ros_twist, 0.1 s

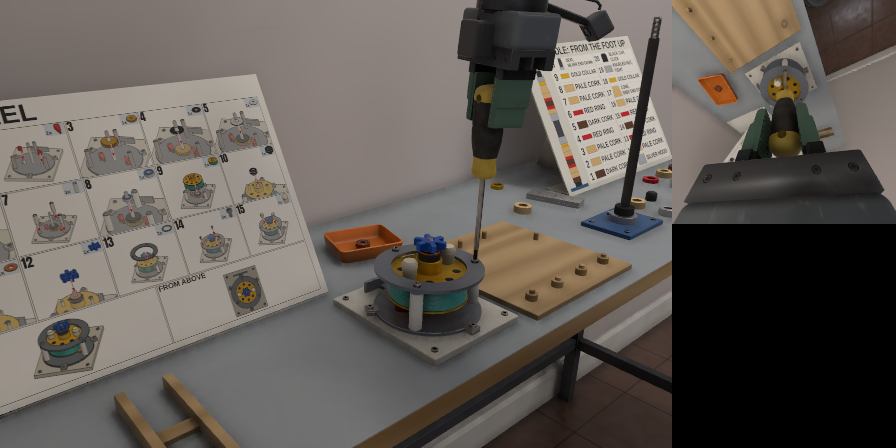R 417 211 993, 4 5 -100, -93 37 -2, 31. Base. Camera 57 778 1119, 68 -63 -36, -68 -73 -1

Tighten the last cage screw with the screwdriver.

twist: {linear: {x: -0.016, y: 0.011, z: 0.000}, angular: {x: -0.03, y: 0.03, z: -2.18}}
gripper: {position: 0.021}
cmd_vel: {linear: {x: 0.000, y: 0.000}, angular: {z: 0.00}}
